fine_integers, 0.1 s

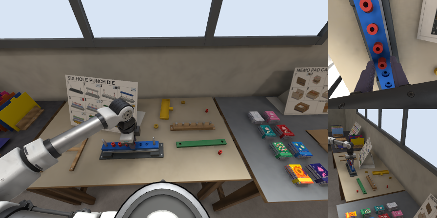R 558 133 84, 0 -1 -100, 100 0 0, 30. Base. Camera 252 -2 613, 71 -2 -71, -3 -100 0
55758,13330,8437,22129,22207,-77,3019,0,0,0

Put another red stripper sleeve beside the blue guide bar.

55736,12736,10835,22131,22217,-94,3019,0,-8,0
